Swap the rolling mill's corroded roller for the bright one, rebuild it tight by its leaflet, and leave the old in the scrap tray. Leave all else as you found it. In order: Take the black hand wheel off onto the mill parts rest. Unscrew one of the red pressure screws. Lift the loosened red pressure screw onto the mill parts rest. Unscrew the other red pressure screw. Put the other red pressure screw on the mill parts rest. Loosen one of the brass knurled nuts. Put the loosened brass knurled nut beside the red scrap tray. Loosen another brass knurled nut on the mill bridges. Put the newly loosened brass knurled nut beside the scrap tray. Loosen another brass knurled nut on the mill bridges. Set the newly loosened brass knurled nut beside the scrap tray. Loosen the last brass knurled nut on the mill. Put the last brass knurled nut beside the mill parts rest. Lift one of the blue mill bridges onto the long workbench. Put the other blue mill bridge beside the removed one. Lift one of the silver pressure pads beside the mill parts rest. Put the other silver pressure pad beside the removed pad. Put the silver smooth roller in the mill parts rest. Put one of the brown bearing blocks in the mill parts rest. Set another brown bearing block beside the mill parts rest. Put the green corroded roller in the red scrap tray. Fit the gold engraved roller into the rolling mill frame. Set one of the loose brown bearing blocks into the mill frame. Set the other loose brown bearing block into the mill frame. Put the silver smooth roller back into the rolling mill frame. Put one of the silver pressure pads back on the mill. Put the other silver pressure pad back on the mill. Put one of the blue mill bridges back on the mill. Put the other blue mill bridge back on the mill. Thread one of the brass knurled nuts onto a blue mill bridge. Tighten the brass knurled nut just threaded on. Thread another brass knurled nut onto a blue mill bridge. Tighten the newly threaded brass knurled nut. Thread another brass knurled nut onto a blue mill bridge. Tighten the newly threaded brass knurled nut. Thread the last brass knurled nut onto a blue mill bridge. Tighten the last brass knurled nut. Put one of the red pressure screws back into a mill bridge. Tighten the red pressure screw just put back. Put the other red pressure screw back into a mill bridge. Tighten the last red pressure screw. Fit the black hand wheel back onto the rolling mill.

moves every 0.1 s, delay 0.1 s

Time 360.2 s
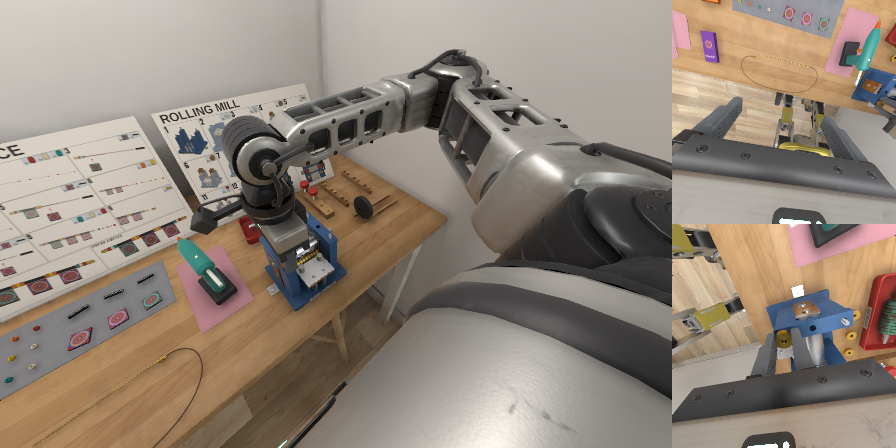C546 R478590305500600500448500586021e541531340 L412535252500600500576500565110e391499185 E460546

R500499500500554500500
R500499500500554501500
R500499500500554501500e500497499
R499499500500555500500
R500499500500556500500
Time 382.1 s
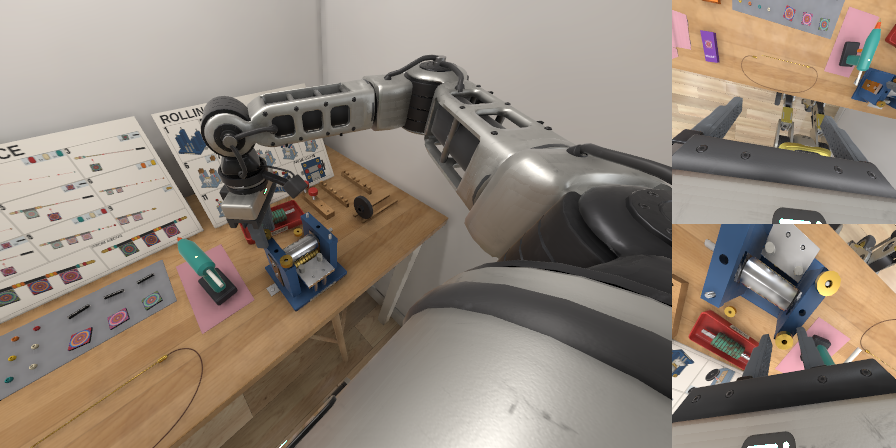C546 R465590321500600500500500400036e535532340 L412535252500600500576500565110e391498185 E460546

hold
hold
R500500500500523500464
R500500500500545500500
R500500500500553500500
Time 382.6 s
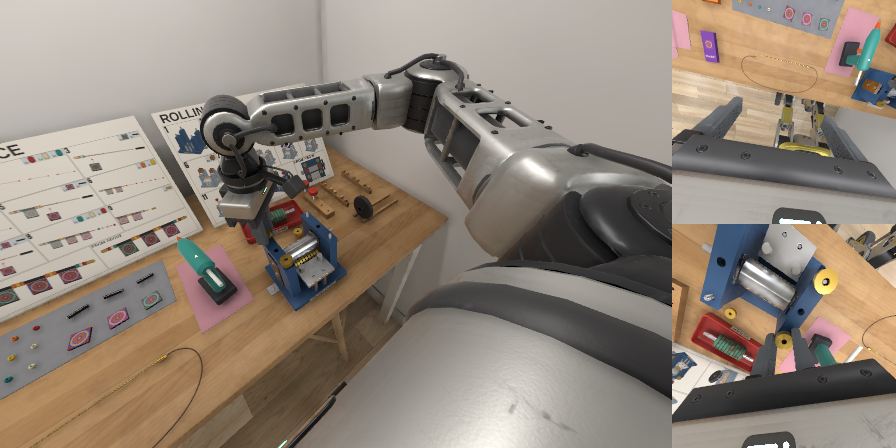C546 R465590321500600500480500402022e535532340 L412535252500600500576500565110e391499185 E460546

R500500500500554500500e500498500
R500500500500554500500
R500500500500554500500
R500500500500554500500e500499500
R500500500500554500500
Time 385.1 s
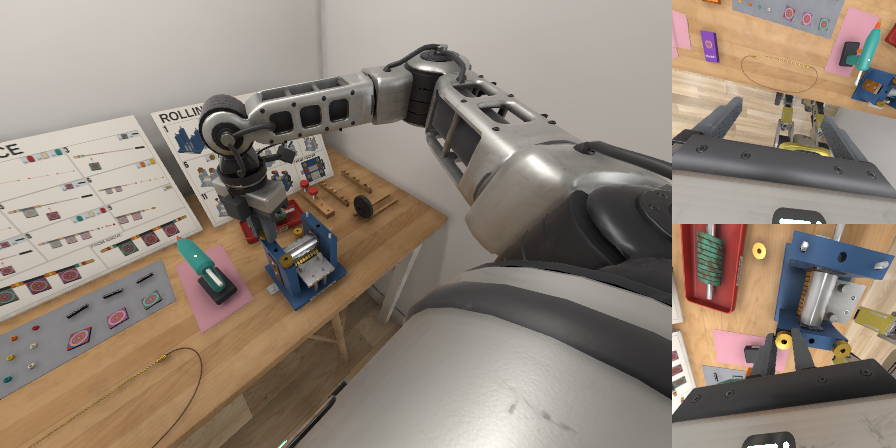C546 R465590321500600500585500447022e534529339 L412535252500600500576500565110e391498185 E460546

R500500500500532501500
R500500500500511500500
hold
hold
R500500500500477500514
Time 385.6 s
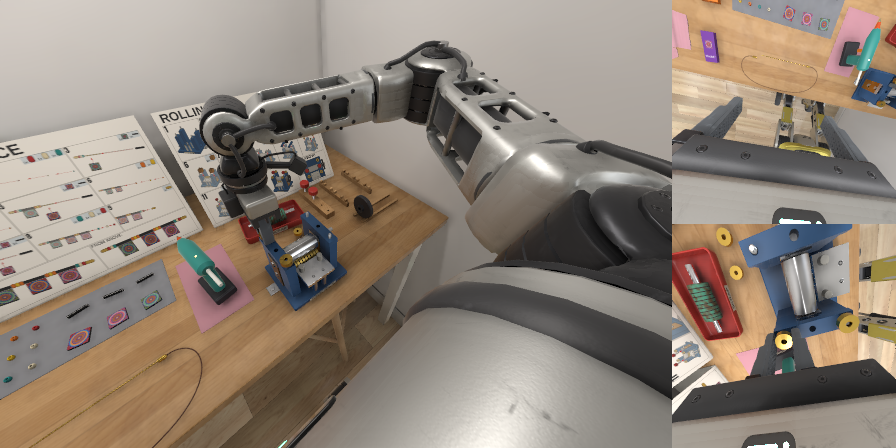C546 R465590321500600500559500419022e534528339 L412535252500600500576500565110e391498185 E460546

R500500500500455500500
R500500500500447500500
R500500500500446500500
R500500500500446500500e500500500
R500500500500446500500
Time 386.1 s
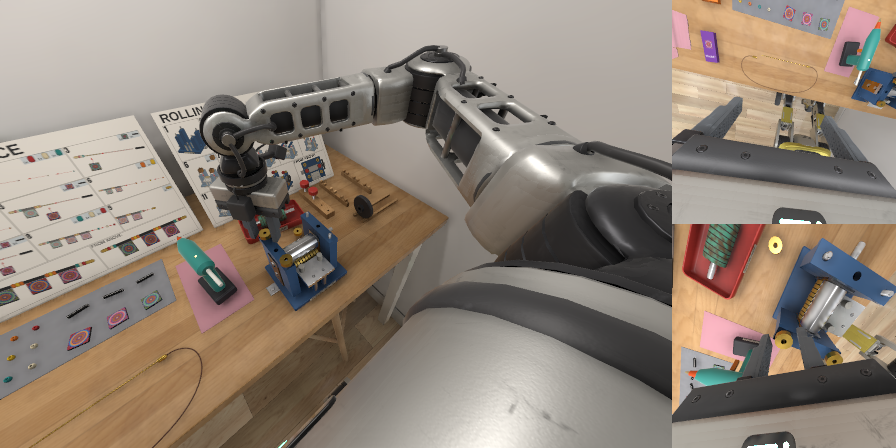C546 R465590321500600500599500490036e535530339 L412535252500600500576500565110e391498185 E460546

R500500500500446500500
R500500500500446500500
R500500500500446500500e500500500
R500500500500446500500
R500500500500446500500
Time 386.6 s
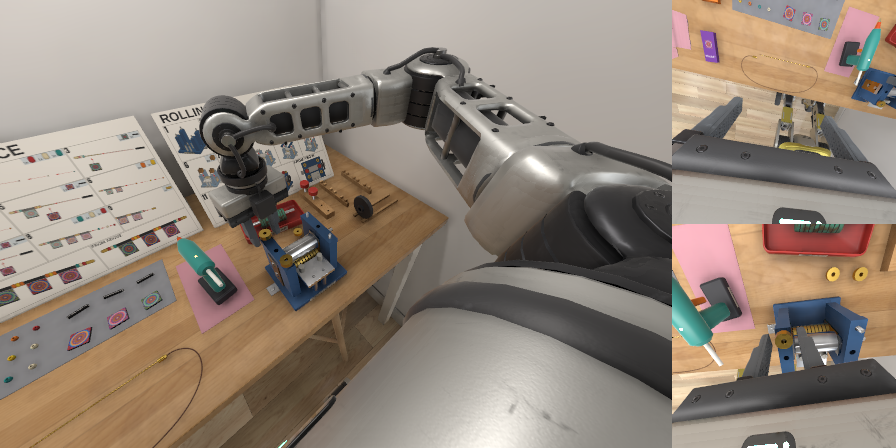C546 R465590321500600500561500579036e534530339 L412535252500600500576500565110e391499185 E460546

R500500500500446500500
R500500500500446501500e501500500
R500500500500446501500
R500500500500446500500
R500501500500446499500
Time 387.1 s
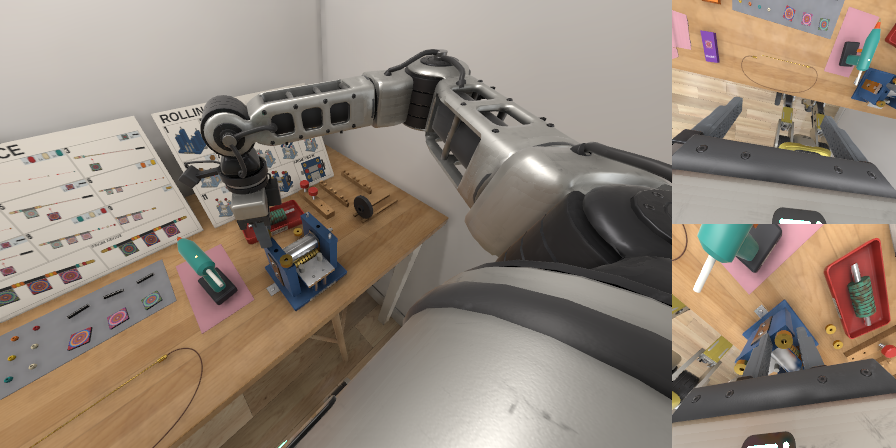C546 R465590321500600500465500594036e535531340 L412535252500600500576500565110e391499185 E460546

R500500500500446500500e501498500
R500500500500446500500
R500500500500446500500
R500500500500446500500
R500500500500446500500
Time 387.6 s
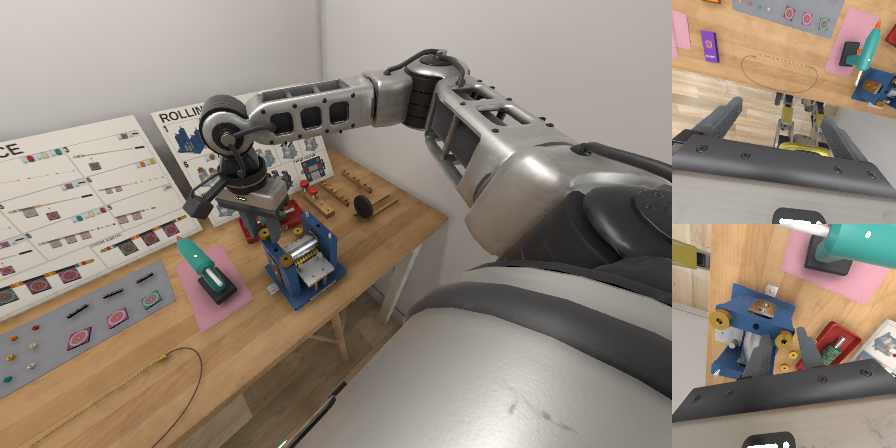C546 R465590321500600500402500519036e534531339 L412534252500600500576500565110e391498185 E460546

R500500500500446500500
R500500500500446500500e500499500
R500500500500446500500
R500500500500446500500
R500500500500446500500
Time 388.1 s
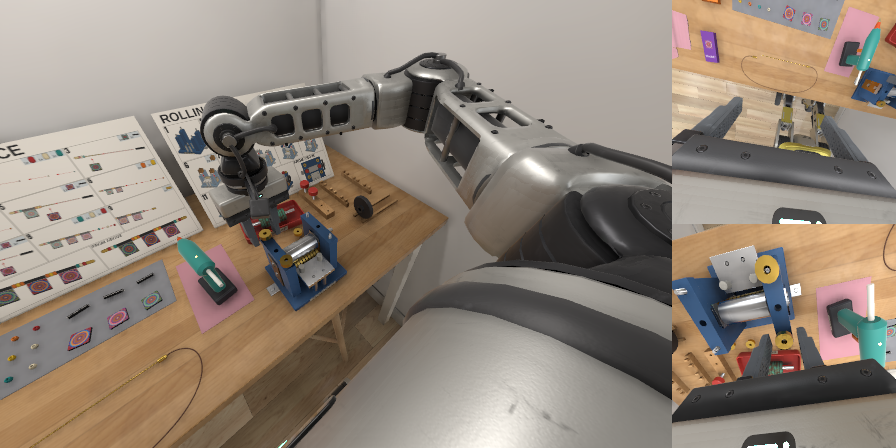C546 R465590321500600500440500420036e535532340 L412535252500600500576500565110e391499185 E460546

R500500500500447500500
R500500500501450500500e500499500
R500500500501468500500
hold
hold
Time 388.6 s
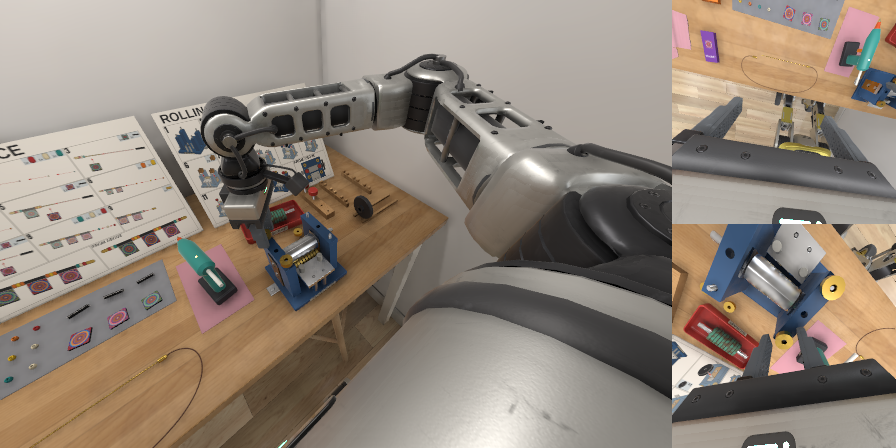C546 R465590321500600500504500400036e535532340 L412535252500600500576500565110e391499185 E460546

hold
R500500500500523500464
R500500500500545500500
R500500500499553500500e501497500
R500500500499554500500
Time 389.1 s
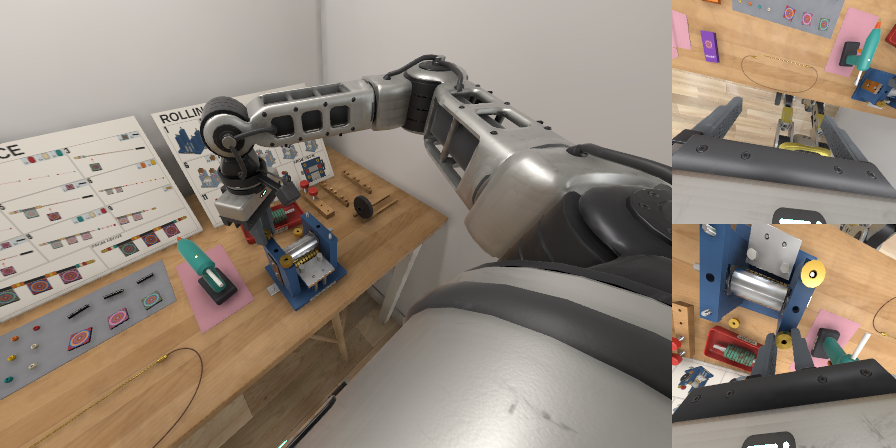C546 R465590321500600500462500408021e535532340 L412535252500600500576500565110e391499185 E460546

R500500500500554500500
R500500500500554500500
R500500500500554500500
R500500500500554500500
R500500500500554500500e500498500
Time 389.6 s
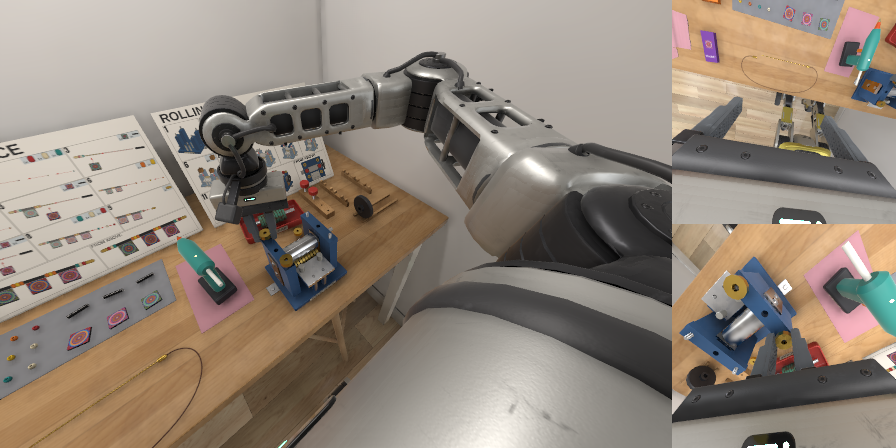C546 R465590321500600500401500484021e534531340 L412535252500600500576500565110e391498185 E460546

R500500500500554500500
R500500500500554500500
R500500500500554500500
R501500500500554500500e501497500
R501500500500554500500
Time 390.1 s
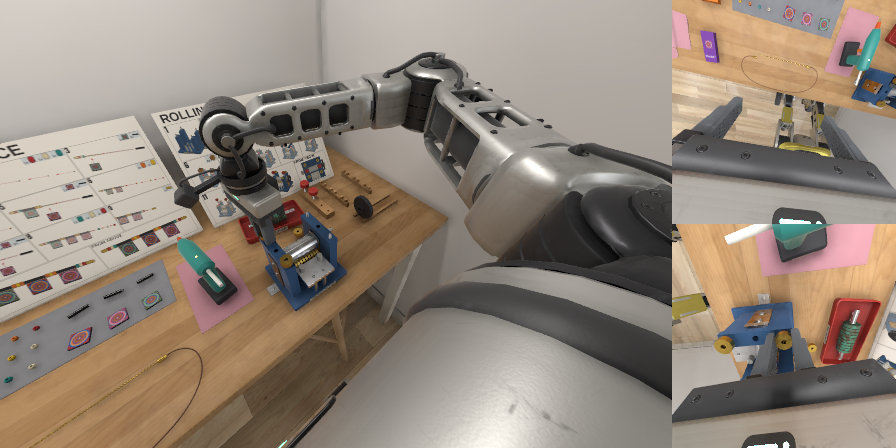C546 R465590321500600500434500575021e534531339 L412535252500600500576500565110e391499185 E460546

R501500500500554500500
R501500500500554500500
R501500500500554500500
R501500500500554500500e502496500
R501500500500554500500
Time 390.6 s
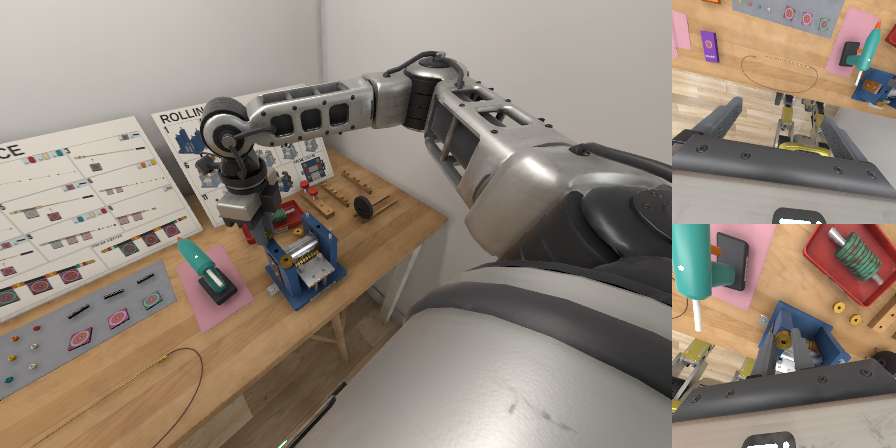C546 R465590321500600500529500596021e534531339 L412535252500600500576500565110e391499185 E460546

R501500500500554500500
R501499500500554500500
R501499500500554500500
R500499500500554500500
R500499500500554500500e501495500
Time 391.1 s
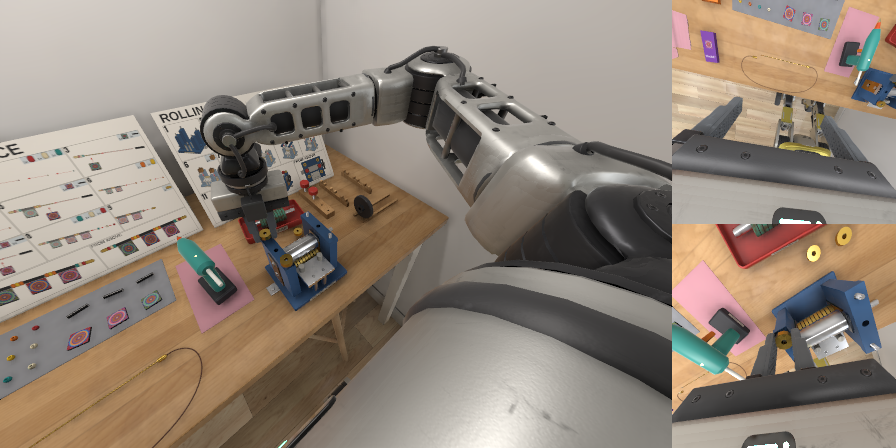C546 R465590321500600500599500515021e535530339 L412535252500600500576500565110e391498185 E460546

R500499500500554500500
R500499500500554500500
R500499500500554500500
R500499500500551500500
R500499500500532500500
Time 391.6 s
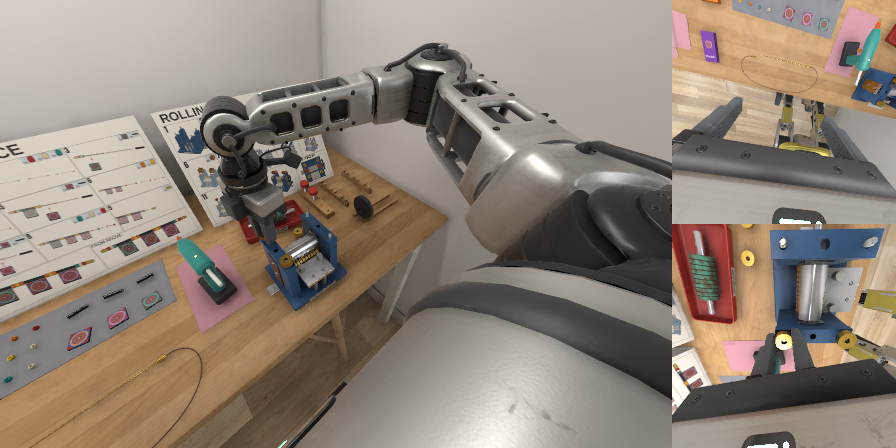C546 R465590321500600500573500432021e534529339 L412535252500600500576500565110e391498185 E460546

hold
hold
R500499500500500500500
R500499500500497500515
R500499500500478500500
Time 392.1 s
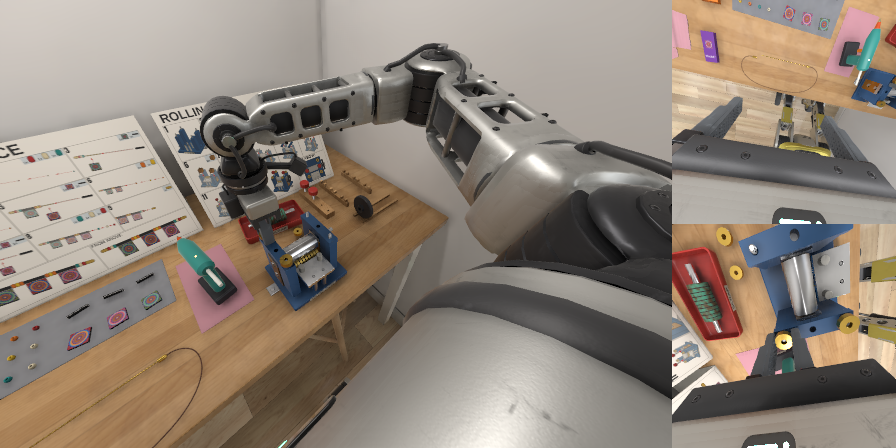C546 R465590321500600500559500420022e534529339 L412535252500600500576500565110e391498185 E460546

R500500500500457500500
R500501500500448500500e500500500
R500500500500446500500
R500500500500446500500
R500500500500446500500
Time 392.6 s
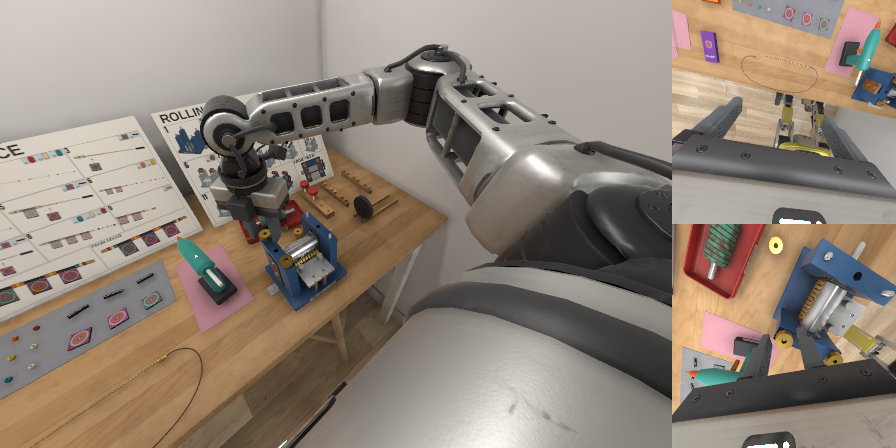C546 R465590321500600500599500490036e535529339 L412535252500600500576500565110e391499185 E460546

R500500500500446500500
R500500500500446500500e501497500
R500500500500446500500
R500500500501446500500
R500500499500446500500
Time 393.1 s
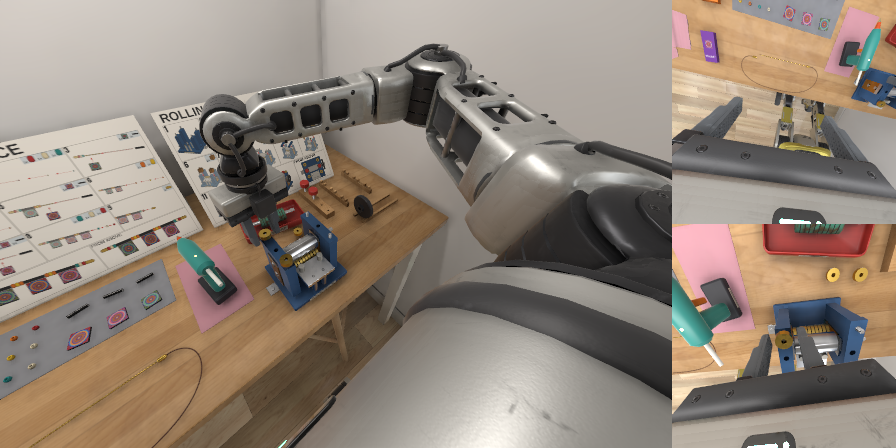C546 R465590321500600500561500579036e535529339 L412535252500600500576500565110e391498185 E460546

R500500500500446500500
R500500500500446500500
R501500500500446500500
R500500500500446500500e500500500
R500500500500446500500
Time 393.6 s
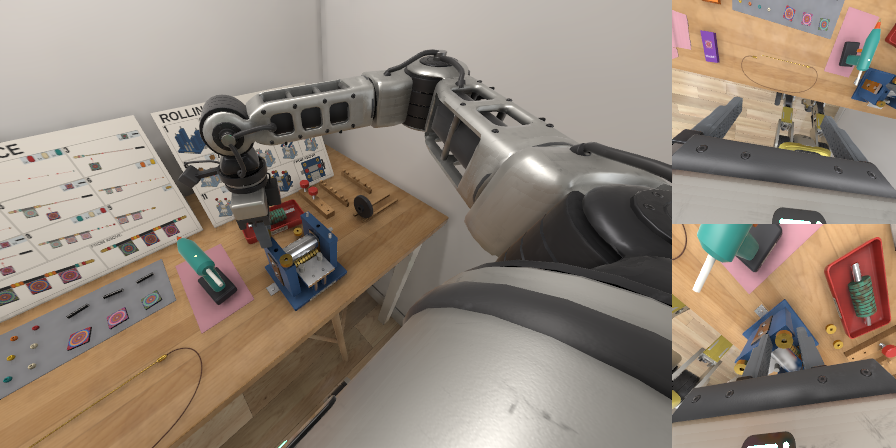C546 R465590321500600500456500590036e535531340 L412535252500600500576500565110e391498185 E460546

R500500500500446500500
R500500500500446500500
R500500500500446500500e501497500
R500500500500446500500
R500500500500446500500
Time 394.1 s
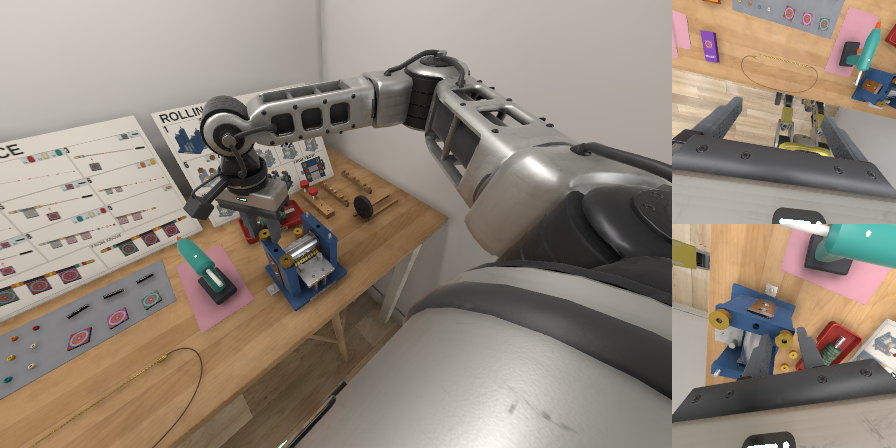C546 R465590321500600500402500520036e535531339 L412535252500600500576500565110e391498185 E460546

R500500500500446500500
R500500500500446500500
R500500500500446500500
R500500500500446500500
R500500500501446500500e500499500
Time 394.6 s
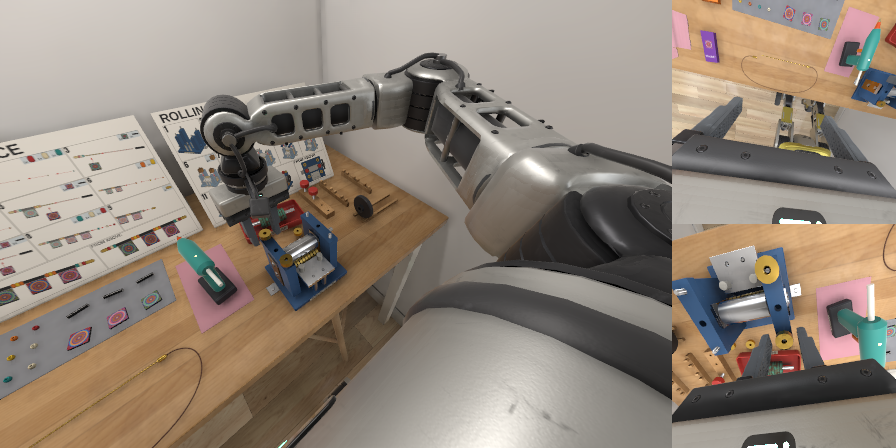C546 R465590321500600500432500427036e535532340 L412535252500600500576500565110e391498185 E460546

R500500500501446500500
R500500500500450500500
R500500500500469500500
R500500500500489500500
hold
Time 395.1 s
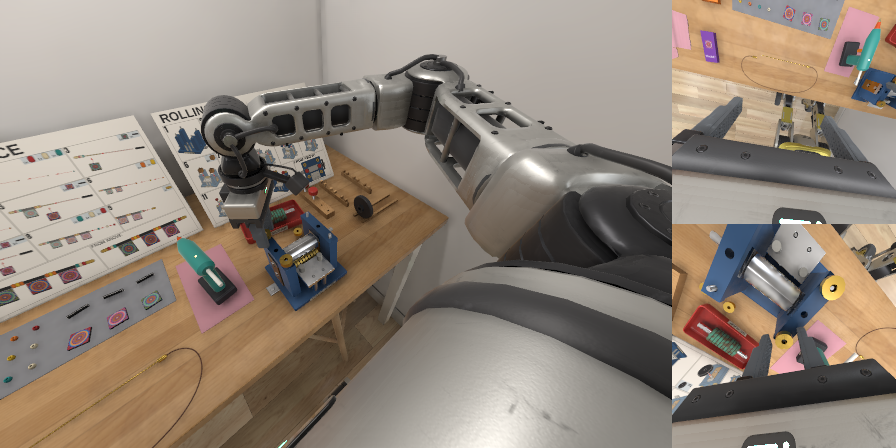C546 R465590321500600500503500400036e535532340 L412535252500600500576500565110e391498185 E460546

hold
R500500500500523500464
R500500500500545500500e500498500
R500500500500553500500
R500500500500554500500
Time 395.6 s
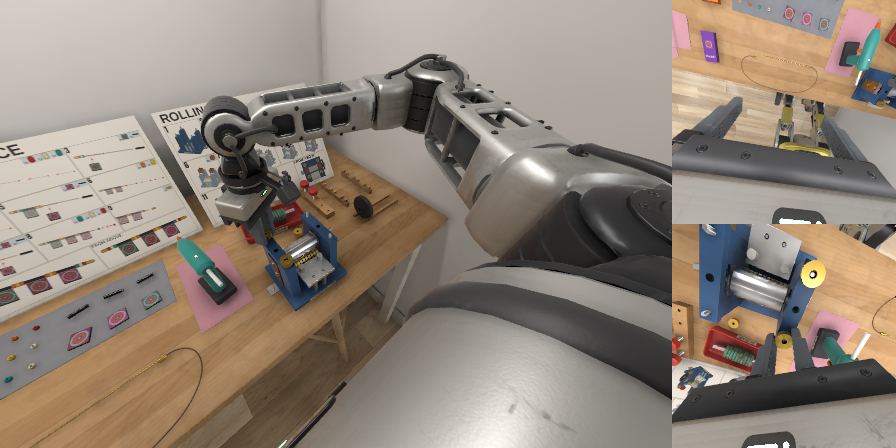C546 R465590321500600500462500408022e535532340 L412535252500600500576500565110e391499185 E460546

R500500500500554500500e500498500
R500500500500554500500
R500500500500554500500
R500500500500554500500
R500500500500555500500e500498500
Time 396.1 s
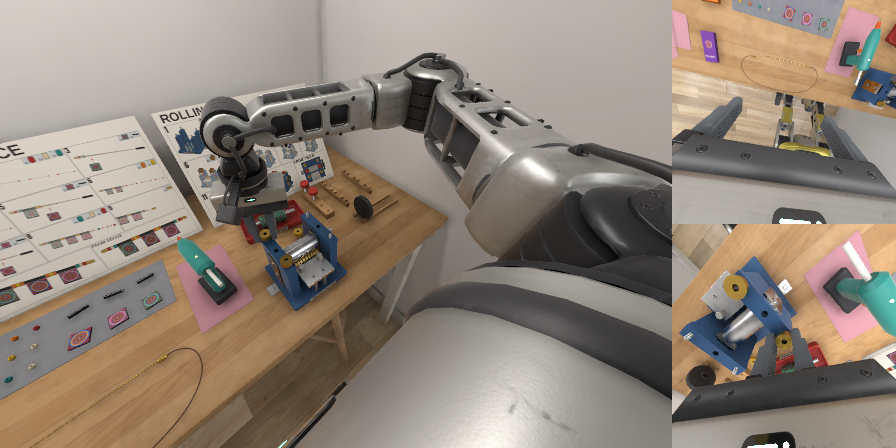C546 R465590321500600500401500484022e534532340 L412535252500600500576500565110e391499185 E460546

R500500501500555500500
R500500501500554500500
R500500500500554501500
R501500500500554501500e502498500
R501500500500554500500
